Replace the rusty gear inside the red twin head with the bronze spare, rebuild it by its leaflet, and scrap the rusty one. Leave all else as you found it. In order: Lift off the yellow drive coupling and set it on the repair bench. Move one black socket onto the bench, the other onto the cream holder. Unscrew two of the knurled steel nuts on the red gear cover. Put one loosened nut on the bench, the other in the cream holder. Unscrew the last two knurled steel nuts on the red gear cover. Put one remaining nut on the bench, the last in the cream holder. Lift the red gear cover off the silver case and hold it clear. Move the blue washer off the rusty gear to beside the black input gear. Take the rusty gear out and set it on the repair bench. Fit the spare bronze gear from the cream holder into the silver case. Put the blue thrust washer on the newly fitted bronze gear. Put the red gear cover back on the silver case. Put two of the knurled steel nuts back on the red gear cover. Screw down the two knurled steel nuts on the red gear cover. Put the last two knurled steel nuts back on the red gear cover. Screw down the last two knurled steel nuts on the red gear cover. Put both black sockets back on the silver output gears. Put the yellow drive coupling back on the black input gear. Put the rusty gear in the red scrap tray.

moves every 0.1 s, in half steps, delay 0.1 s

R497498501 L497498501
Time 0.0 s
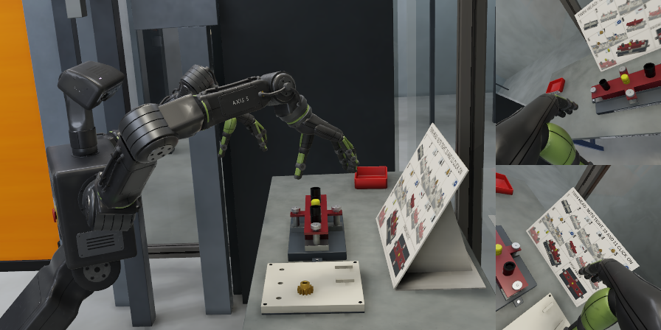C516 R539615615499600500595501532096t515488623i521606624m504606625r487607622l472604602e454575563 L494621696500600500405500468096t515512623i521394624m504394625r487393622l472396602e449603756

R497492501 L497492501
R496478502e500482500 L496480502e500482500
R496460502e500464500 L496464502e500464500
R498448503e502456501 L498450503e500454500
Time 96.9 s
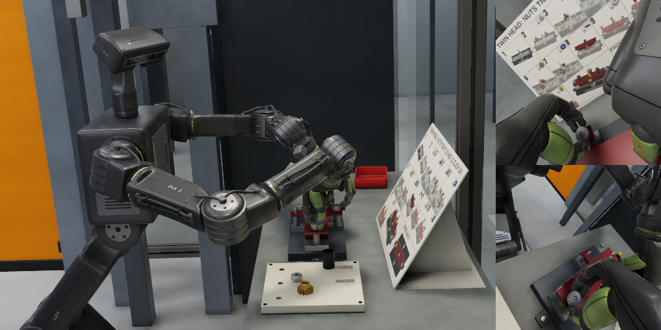C516 R536656640500600500478500598021t515529624i524565626m506564625r490541557l478541552e482626578 L551654670500600500401500511021t516471624i524434625m506435625r490458556l478459551e510618749

R497496501500594500500m500501500 L497498501499598502500
R496496502500598500500t500499500i500501500m500501500r500500501e454492450 L496498502500602500500e488498547
R496498502502594501500r500500502l501499504 L499498502498598499500t500501500i500499500r500501502l500501502
R496498502503590499500m501502501r500499506l501499503e477502480 L500496500497594501500m500499500l501502503
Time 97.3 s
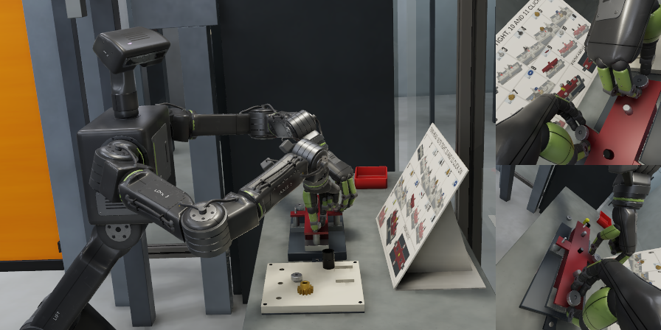C516 R535656640500600499537501593024t515527624i524567626m506566625r490541557l478541552e475626570 L551654670500600502425499566023t516471624i524433625m506434625r490458556l478459551e508618758

R496498502501588498500r500499505l501498503e491524499 L500498500496590502500
R497498501500590500500r500500503l500499504 L500496500497590501500r500500502l501501502
R499498502502594501500t500499501r500500502 L500496500500594500500t500501500
R499498502500598500500t500502501i499496500m500496500r500500503l500500504 L499498502500598500500t499498501i500504500m500502501r500501507l500500506
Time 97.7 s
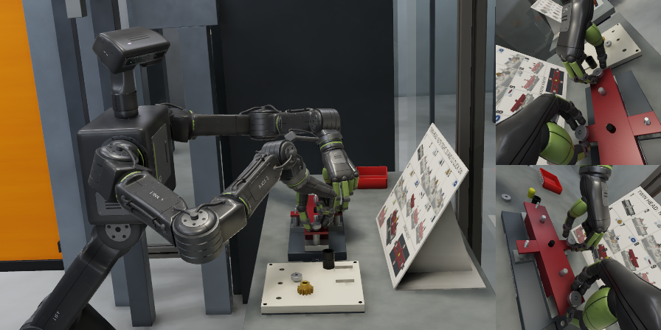C516 R535656640500600499587500549026t515527624i524568626m506568626r490540563l479539556e472629568 L552654670500600501484499599025t516472624i524432625m506433625r490459559l479461554e509620755

R497498501500588500500t500504500i499494500m500494500r500500503 L498498499499588502500t499497501i500505500m500504501
R496496502500572500500t500506500i500494500 L498496499499572502500t500496500i500505500r500500505
R496498502499544502500t500502499i500499499m500499499 L497496501500544500500t500495500i500501500m500505500
R498498503497518501500t502510497i499496498m500497498r500500499l501501499 Lt500494498i499503499m500502499
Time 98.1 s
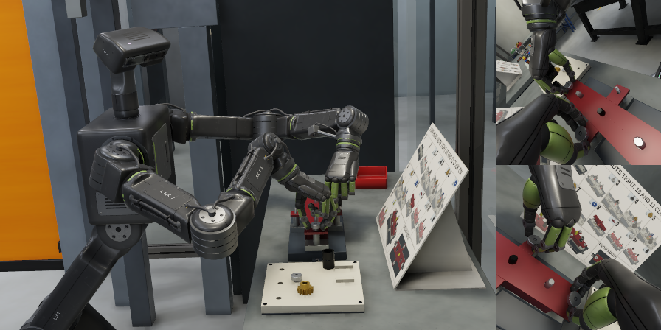C516 R535656640501600501599499487020t514528625i524563626m506563626r490540566l478539560e480630576 L552654670499600500547500588020t515471625i524436626m506436626r490460565l478461559e511619738

R499498502497484501500t503517495i498492498m499493497r500500497l501500497 L498498503499482497500t501486496i499506498m500505497r500500498l500500498
R499496502499452502500t503520493i499490497m499492496l501500497 L498498503499452497500t501480493i498510497m500508496r500500497l501500497e498508558
R499496502500426500500m500493497r500500497l501500497 L498498503501426498500t502480493m500509496r500500497
R499498502500408500500t503520494i499489497r500500497l501500497 L498498503500408500500i498510497r500500497l501499497
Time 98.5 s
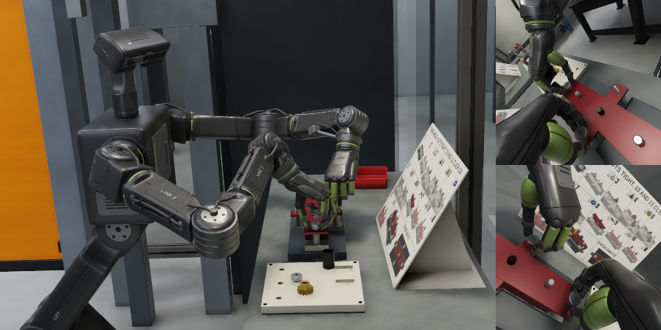C516 R535656640500600500600500496016t515530624i523563626m506561624r490540563l479539557e479630575 L552654670500600500538500592017t515468624i524437625m506437625r490460564l479461558e511619742

R499496502500404500500t503519494i498489497m500493498 L496498502498404499500r500500497
R498496503498410499500r500500497l500500498e483488482 L496498502498410499500r500500497l500500498
R498498503499412497500i498488496l500500498 L496498502498414499500r500500497l500500498e492494531
R499498502500410500500r500501497l500500498 L496496502498410499500e495512511
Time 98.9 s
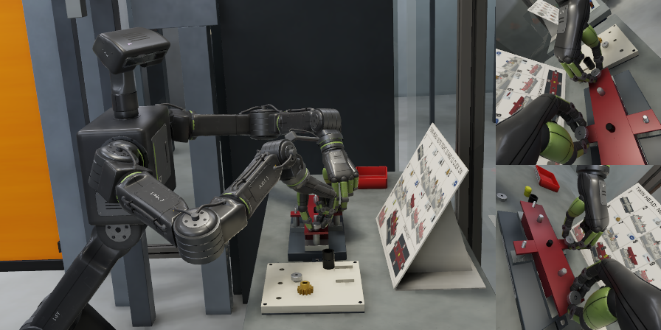C516 R535656640500600499580501560016t515531624i524563626m506561625r491540560l479539555e472628568 L551654670500600501471499596016t515468624i524437625m506437625r490460561l479460555e508619757

R499498502500408500500 L498496503498406499500r500499497l500499498
R498498503500402500500 L499496502498400499500
R496498502498396499500r499501498l500501499 L499496502500396500500
R496498502498408499500e552486556 L499496502500408500500r499499499l500499498
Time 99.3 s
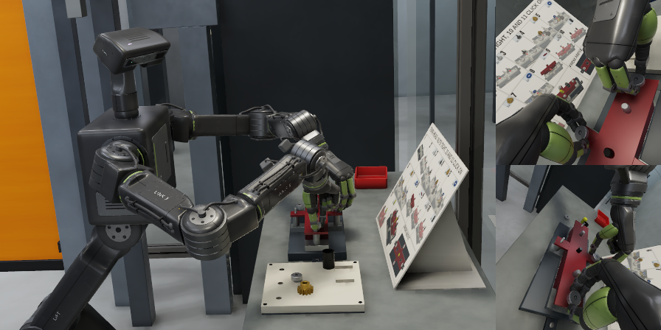C516 R536656640500600500522500598016t515531624i524563626m506560625r491541558l479539553e477628572 L551654670500600500416500554016t515468624i524436625m506437625r490459557l479459552e509620756

R496498502500428500500t502515496i498490497m500495498e543480547 L499496502498428499500t501485495i499509497m500508497l500499499
R496498502498456499500t501506499i499496499m500498499r500500501 L501496503499456497500t500494498i500503499m500503499r500499500
R497498501498486499500t500499500i500501500m500501500r501499501l500499501 L499496504501486498500t500501500i500499500m500499500r501501501l500501501
R497498501497522501500t500497500i500503500m500503500 L498496503502520501500t500502500i500496500m500496500
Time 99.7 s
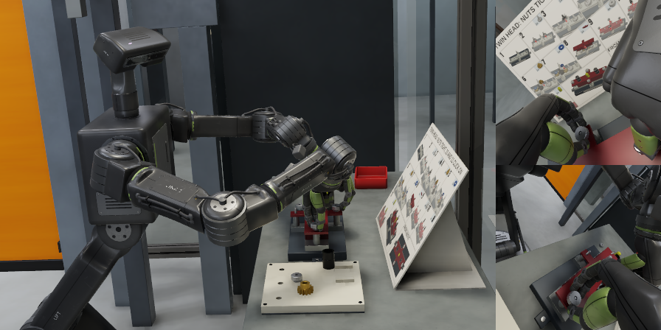C516 R536656641501600500468500595016t515530624i524563626m506561625r490542557l479540552e485626581 L551654670501600499400501503017t515469624i524437625m506437625r490458557l478458551e511619746

R497498501499552502500t500496500i500505500m500504500 L499496502502552501500t500503500i499495500m500495500
R497498501500580500500e456504447 L499498502501580503500m500497500
R497498501501598498500t500499500 L496500502499598502500i500499500
R497496501501600498500m500502500r499500503l500500503 L496498502499600502500t500501500r500501502l500500502e488504544
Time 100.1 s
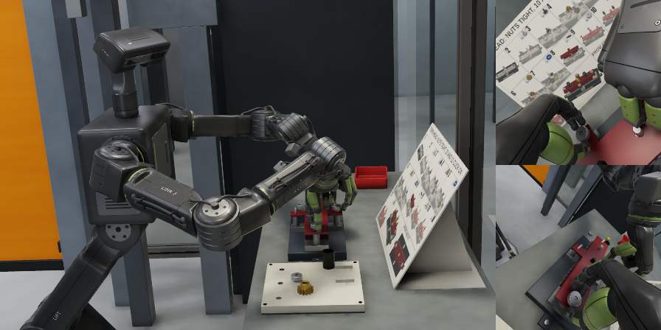C516 R535656640500600499502501600025t515527624i524568626m506565625r491541557l478539553e480626575 L551654670500600501407500536025t515472624i523432625m506433625r491459557l478459552e510619753

R497496501501592498500i500499500m500502500r499499504l501500503 L499498502497594501500t500501500r499501504l500500503
R497498501501590498500t500499500m500502500r500498504l501499503e479508484 L502498501497592501500l500501503
R496498502503590499500r500500505l500501503e496532507 L502500501497592501500t500501500r499499505l500500502
R497498501503590499500l500500503 L500498500499592502500l500500502
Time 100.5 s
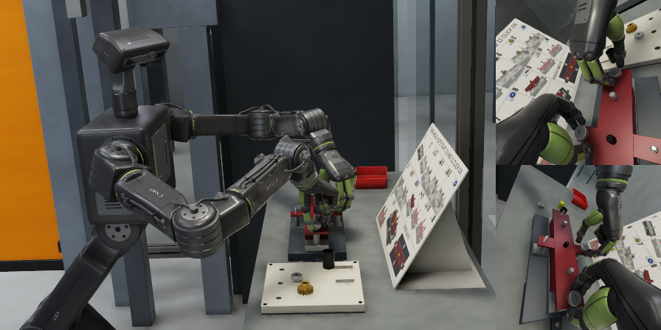C516 R535656640500600499568501574026t515526624i524568626m506567625r490540561l479539556e472626567 L551654670500600501454499589026t515473624i524432625m506432625r490460561l478460555e508620758

R499498502500596500500r500501503l500501503 L498496499499596502500r500499503
R498498503500598500500t501505500i499494500m500496500r500500502 L498496499498598499500t500496500i500504500m500504500r500500503l501501504
R498496503500586500500 L499498502498586499500
R496498502500568500500t500505500i500493499m500496500 L497498501500568500500t500496500i500504500m500505500l501501502
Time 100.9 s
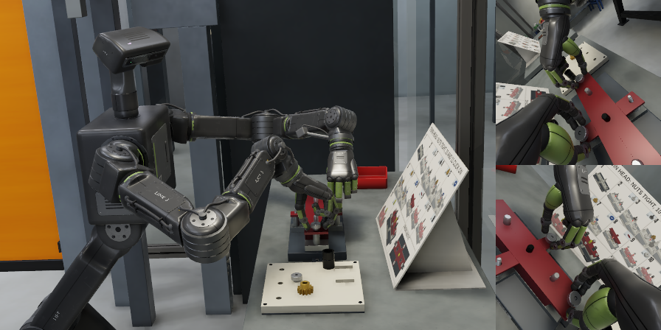C516 R535656640500600500599500512025t515527624i524566626m506567625r490540565l479539559e476630572 L552654670500600500524500597025t515473624i524433625m506433625r490459565l478460558e510621746

R496498502500540500500t500499500i500498499m500496500 L497496501500540500500t500496500i499500500m500499500
R496498502497512501500t501504499i500496499m500499500 L498496503501510498500t500497499i499501499m500501499r500500499
R498498503497476501500t503512497i499493498m500497498r500501498l500500499 L498498503501476498500t501490497i499505499m500504498r500500497l500500498
R499498502499446502500t503519494i498490497m500494497r500500497l500500497 L496498502500446500500t501484495i499509498m499509497l501500497e495514559
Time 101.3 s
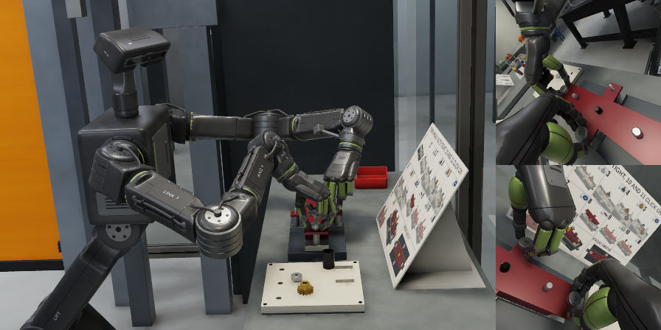C516 R535656640501600500598499479019t514528624i524563626m506562625r490540566l479539559e481631578 L552654670500600500553500585020t515470624i523435625m506435625r490460566l479461560e512619736

R497498501500422500500t503520494i498489497m500493497l501500497 L496498502500422500500t501488497i499507499m500507498r500500497
R499496502500406500500i498488496m500493497r500500497 L498498503499406497500t502487496i499507498m500507498r500500497l501499497
R499496502500404500500r500500497l501501498 L498498503498402499500t502485495i499508497m500508497r500500497e485496574
R499496502500408500500i497487496l500500498 L498498503498408499500t502483494i499509497r500500497l500500498
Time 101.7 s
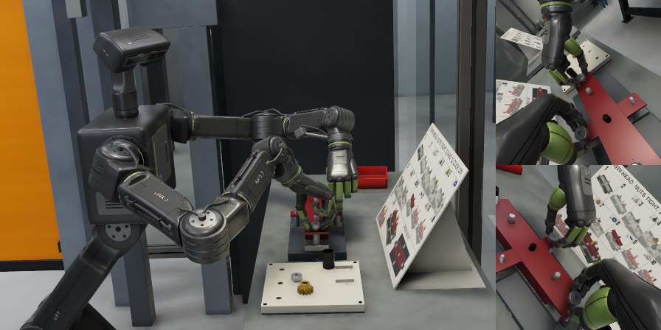C516 R535656640500600499591501542016t516531624i525563626m506561624r490540562l479539556e472630569 L551654670500600501492499600017t515469624i524437625m506436625r490460562l479460556e509621755

R499498502501410498500r500500497l500500498e499492497 L498498503498410499500m499509496r500500497l500500498e493492529
R499498502501410498500t501518494l500500498 L496498502498410499500l500500498
R499498502500408500500r500501497l500501498 L496498502498408499500r500499497l500499498
R499498502498404499500 L499496502500404500500
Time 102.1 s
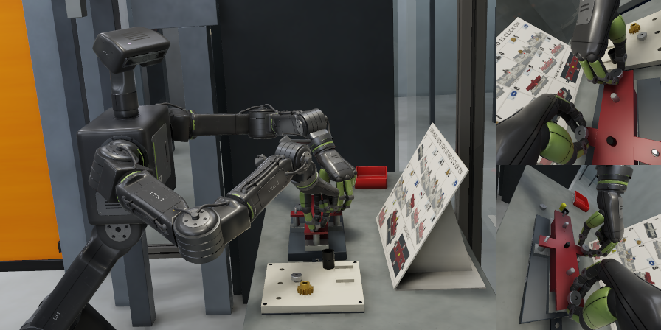C516 R535656640500600500544500590016t516531624i524563626m506562624r491540559l479540553e475629570 L551654670500600500431500572016t515468623i524436625m506436625r490460559l479460553e508619758

R498498503498402499500 L499496502500402500500
R496498502500414500500r499501498l500501498 L499496502499412497500r500499499l500499499
R496498502500432500500e539480542 L499496502499432497500
R496498502498460499500 L498496503500462500500
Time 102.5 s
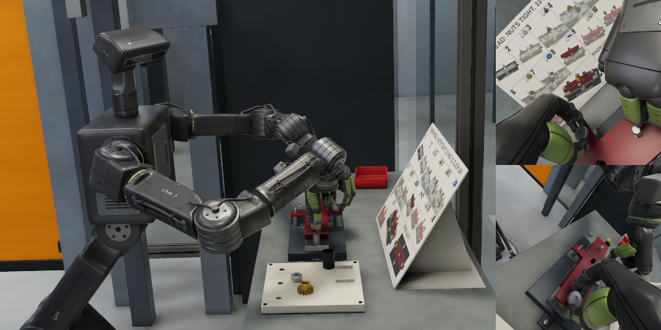C516 R535656640500600500485500599016t515531624i524563626m506562624r490541557l479541552e482628579 L551654670500600500402500520016t515468624i524437625m506437625r490459557l478459552e510618750

Rr500502499 L498496503500486500500m500507497r500499499
hold
hold
Rt501514496i499490497m500495498 Lt501487496i499507498m500506498
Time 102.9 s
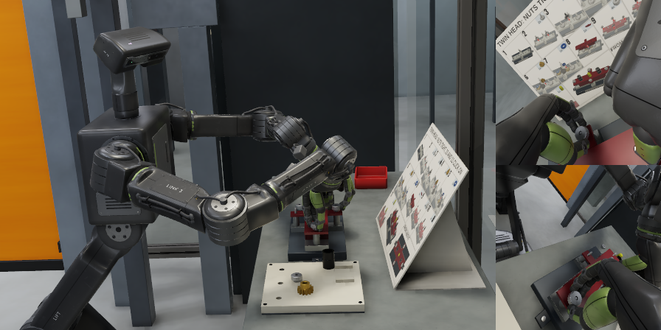C516 R535656640500600500467500594016t515531624i524563626m506562624r490543556l478542551e485626582 L551654670501600499400501502016t515468624i524437625m506437625r490458556l478458551e511618746

R497498501498504499500t500505499i500497499m500498499 L499496504502504501500t500496499i500502499m500502499
R497498501500526500500t500499500i500501500m500501500r500499500 L499496504502526501500t500501500i500499500m500499500
R497498501500554500500t500497500i499503500m500503500 L498498503499554502500t500503500i500497500m500497500
R497498501498582499500t501496500i499504500m500504500 L497498501499582502500e488500559
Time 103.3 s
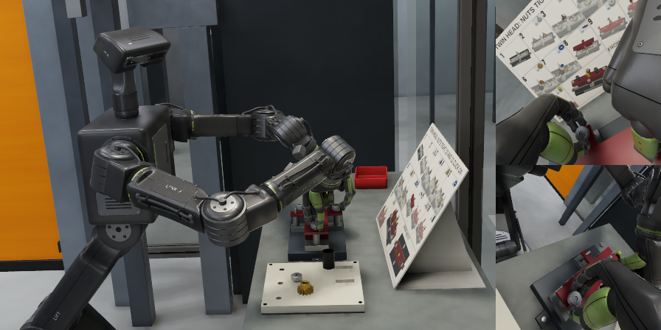C516 R535656640500600500475500597018t514530624i525564626m506563624r490543556l478542551e484626580 L551654670500600500400500510018t516470624i525436625m506437625r490458556l478458551e511618748

R500498500500600500500 L497498501499600502500
R499496502503600499500i500504500m500501500r500499502l500499501 L499498502500602500500e489496543
R497498501501594498500i500502500m500501501r500497503l501497503 L499500502497596501500
R496498502501590498500r500499506l500498505e479506484 L500498500497592501500
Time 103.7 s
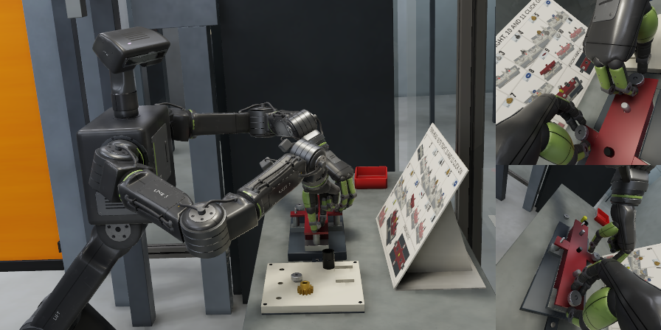C516 R535656640500600499541501591026t515526624i524568626m506566625r490542556l478541551e474627569 L551654670500600501428499569023t516472624i525433625m506434625r490458556l478458551e508617758

R498496503501590498500i500499499r500499504e497524505 L500498500497592501500
R499496502501592498500m500501500r500500503l500500502 L500496500499592502500
R499498502501594498500r500500502l500501503 L500496500499594502500r500501502l500501501
R496498502500594500500t500505500i500496500m500495500r500500505l501500504 L498496499500594500500t499497500i499505500m500499500r500502510l501503508
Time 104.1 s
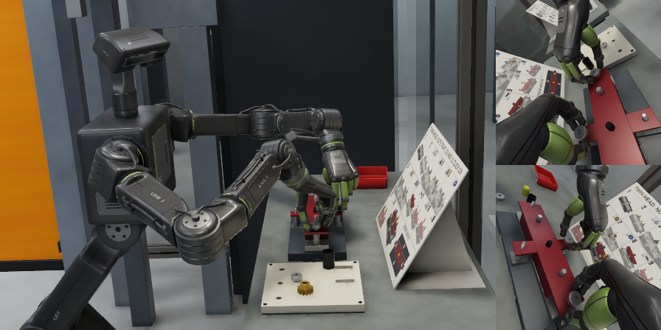C516 R535656640500600499589500545027t515526624i524568625m506567625r490540562l478539556e473630569 L552654670500600501489499599023t516472624i525433625m506434625r490458556l478458551e509619755

R496498502502584501500 L498498499498584499500
R498498503500568500500t500505500i500496500m500495500 L498498499498568499500i499505500
R498498503498540499500t500499500i500496500m500496500 L499498502500540500500i499501500m500501500
R498498503499510502500i500498500 L499498502501510498500t501490497i499504498m500505498r500500498l500499499
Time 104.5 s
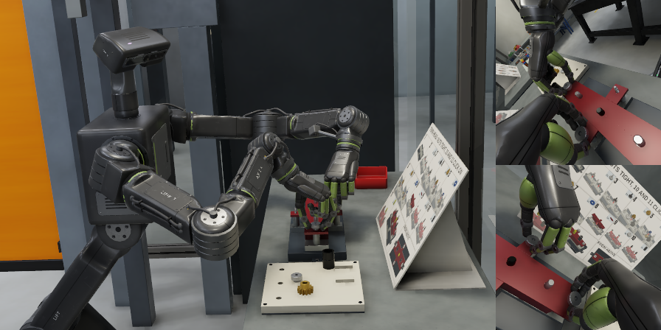C516 R535656640501600500599499484020t514529625i524564625m506563626r490540566l479539560e480631577 L552654669500600499549501587021t515471624i524436626m506433625r490460566l479461559e512618738

R499498502499476502500t502509498i499498499m500496498r500500499l500500499 L499498502501474498500t501482494i499508497m500508497r500500497l501500497
R497498501497446501500t502518495i499495498m500494496r500500497l500500497 L498498503501446498500t501482494i499509497m500508497l501500497
R497498501497422501500t503523493i499493498m500492496 L496498502498422499500i499510497r500500497l501500497e491510583
R499498502500406500500t501521493r500500497l501500497 L496498502498406499500t502489497i499507498m500504499r500500497
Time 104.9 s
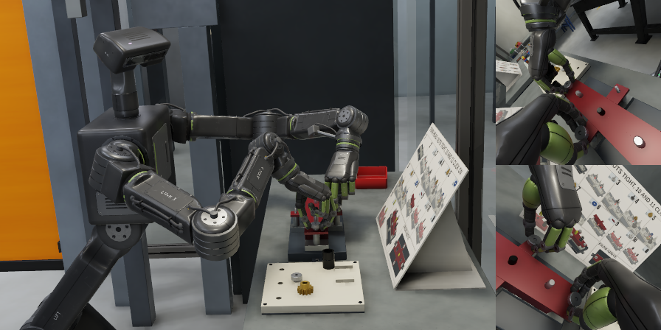C516 R535656640500600499600500498017t515530624i523563625m506561625r490540565l479539558e478631575 L552654670500600500537499593017t515468623i524436625m506436624r490460563l479461557e511620742

R499496502500404500500i499491497r500500497l501501498 L496496502498404499500l500500498
R499496502500410500500m500491496r500500497l501501498e483484479 L497498501498410499500t503487496i498507498r500500497l500500498
R501498503501412498500t500518494r500500497l500500498 L497498501498412499500t503485495i498508497m500506498l500500498e494498524
R499498502501410498500 L496496502498410499500t503483494i498509497r500499497l500499498e497516505
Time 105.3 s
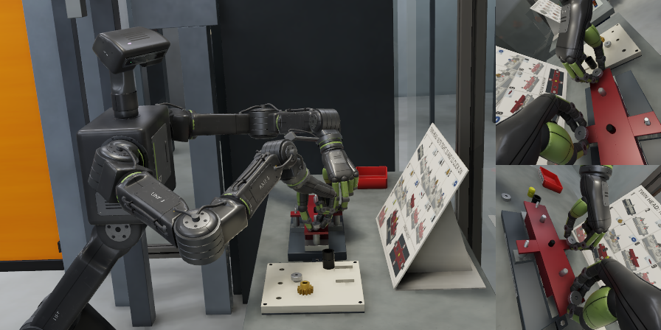C516 R535656640500600499578501563016t516531624i524563625m506562625r490540561l479540555e472629568 L552654670501600500468500595017t514469623i524437625m506437624r491460560l479461554e508618758

R499496502500406500500t500519494i498492498r500500497l500500498 L499496502498404499500m500506498
R499498502499400502500 L499496502500398500500t503484495l500499499
R499498502500398500500 L499496502500398500500r499499499l500499499
R498498503500412500500r499501499l500501499e549486553 L499496502500412500500
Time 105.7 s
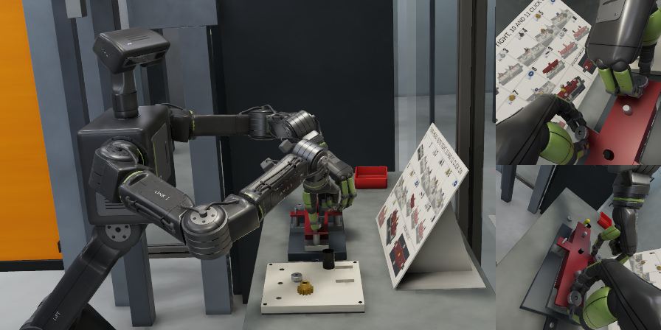C516 R535656640500600500518501598016t516531624i524563625m507562625r491540558l479540553e477628573 L551654670500600500414500551016t515468623i524437625m506437624r491459557l479460552e509619756

R498498503498432499500t500513496i499494498m499494498r500501499 L499496502500432500500t502488496i499507498m500504498r500499499
R498498503498462499500t500504499i500498499m500498499r501500500l501500500 L499496502501462498500t501496499i500502499m500501499r501500500
R496498502498494499500t500499500i500501500m500501500r500499501l500499501 L499496502501492498500t500501500i500498500m500498500l500501501
R497498501498528499500t500497500i500504500m501504500e485498478 L499496502502526501500t500502500i500497500m500497500r500501501
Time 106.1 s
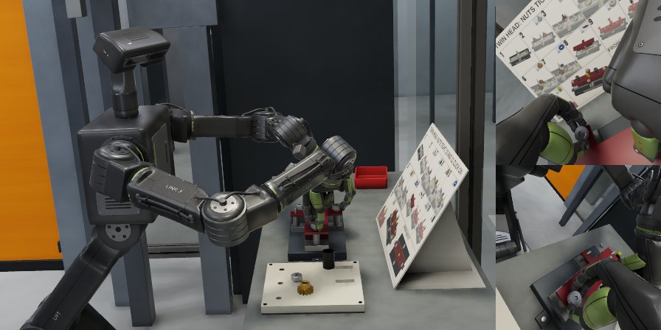C516 R535656641500600500468500595017t516531624i524563625m506562625r491540557l479541552e485626582 L551654670501600499400501503017t515469623i524437625m506437624r490458557l479459551e511619746

R497498501498558499500t499497500i500505500m500505500 L498496503502556501500
R497498501500582500500i500503500m500503500 L498498503502582501500m500499500
R497498501500598500500t500498500m500502500r500500502l501500502 L498500503501600503500m500501500
R497498501501598498500t500499500m500501500r500500503l501499504 L498500503499600502500e489496543
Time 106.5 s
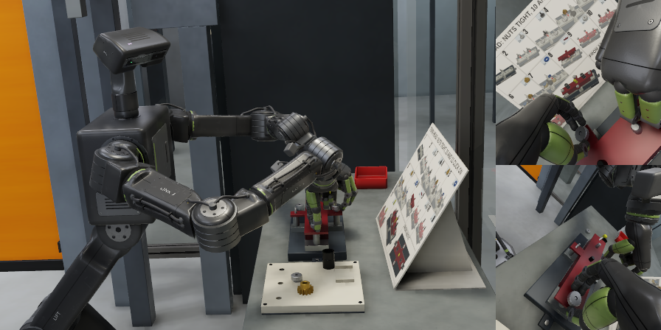C516 R535656640500600499516501599025t515527625i524568625m507566625r490539558l478540553e476627571 L551654670500600501413500549022t515471624i524434625m506434624r491459558l478460552e509620756

R497498501503592499500r500500503 L501500503497592501500t500501500i500499500m500500501r500500502l501500502
R496498502503588499500l500500504e483510489 L501498503499590502500t500502500m500499501
R496498502502588501500m500501500r500500502e498526506 L499500502499590502500
R497498501502592501500r500500502l500500502 L500498500499592502500r500500502l500500501
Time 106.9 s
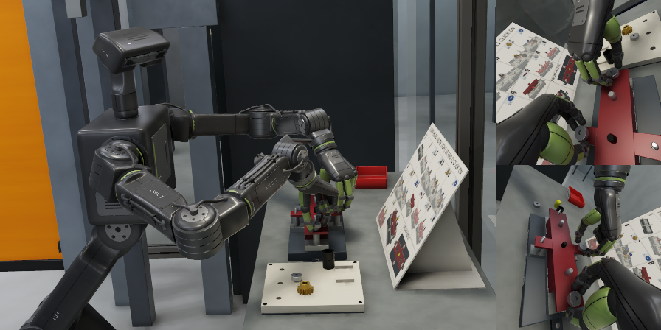C516 R535656640501600499570500571026t515526624i524568625m507567625r490539562l479539557e472627567 L551654670500600501458499591023t515472623i524433625m506434625r491459559l479460554e508620758

R497498501500598500500r500500502 L500498500500596500500m500499500r500501503l500500502
R496496502500598500500t500505500i500496500m500496500r500501503l500500501 L497496501500596500500t500497501i500504501m500504501r499501506l500501505
R498498503500584500500 L497498501500584500500
R499498502500564500500t500505500i500496500m500495500 L497498501500564500500i500505500m500505500
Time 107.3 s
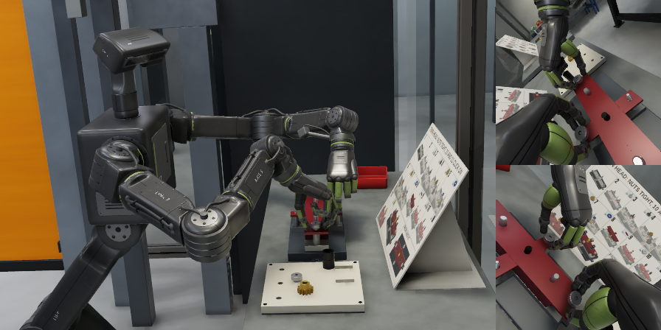C516 R535656640500600500600500508025t515527625i524567625m507567625r490539564l479539559e477630573 L552654670500600500527500596024t515473624i524433625m506434625r490460563l479461556e511620745

R497498501497536501500t499500500i500496500m500495500 L499498502500534500500i500505499m500500499
R497498501497504501500i500496500 L498498503501504498500t501494498i499504498m500503498
R499498502499470502500t501507498i499498499m499499499 L498498503501470498500t501486496i498507498m500507497r500500497l501499498
R498498503499440502500t502516496i499496499m499496498r500500497l500500498 L498498503501440498500t501486496e494512568
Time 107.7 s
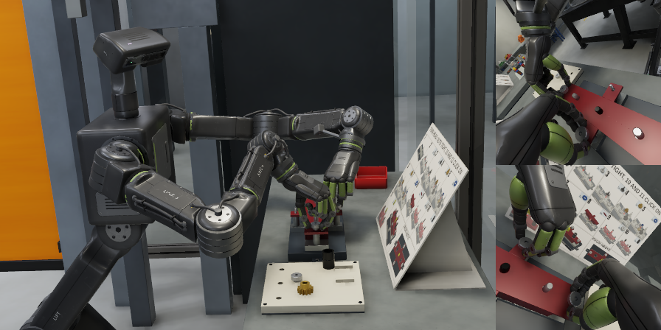C516 R535656640501600500598499480019t514528625i524563626m507562626r490540566l479539560e481631578 L552654669500600500553500585019t515471624i524437626m506436625r490460566l479461559e512618736

R496498502497418501500t502523492i498492497m499493496l501500497 L498498503499416497500i499507498l501500497
R499498502498406499500t502521493r500500497 L498498503498404499500t502485495i499509497m499508497r500500497l501500498
R500498500500404500500i498489496m500491496r500500497l501501497 L498498503497404501500t503483494i498510497m499509497l500500498
R502496501500408500500t501519494m500492497r500500497e484484480 L496498502498408499500t503482494r500500497l500500498
